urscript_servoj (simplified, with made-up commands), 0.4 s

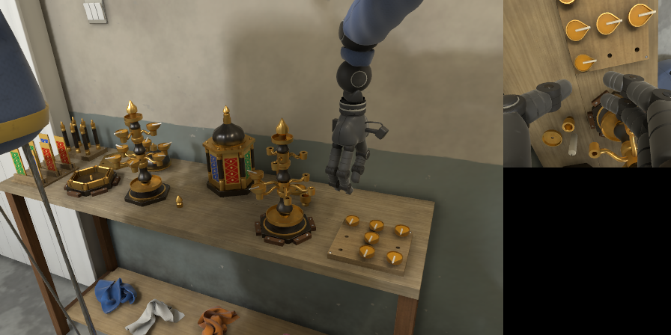R joints 84 46 -112 93 -64 -7 -44, 756 -351 149, 0 -1 -100, -100 0 0, 37, tips 0 -30 177, 15 29 178, -15 29 178. Torso joints 917. Camera -69 -799 643, 65 62 -44, 67 -74 -6
servoj([1.4595, 0.8020, -1.9521, 1.6226, -1.1197, -0.1150, -0.7603])
rq_move(194)
set_thumb([0.000, -0.030, 0.177])
set_index([0.015, 0.029, 0.178])
set_middle([-0.015, 0.029, 0.178])
set_torso([0.917])

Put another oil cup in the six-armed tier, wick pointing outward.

servoj([1.3938, 0.8674, -1.9030, 1.6011, -1.1082, -0.1413, -0.3196])
set_thumb([0.000, -0.030, 0.176])
set_index([0.015, 0.028, 0.178])
set_middle([-0.015, 0.028, 0.178])
set_torso([0.918])
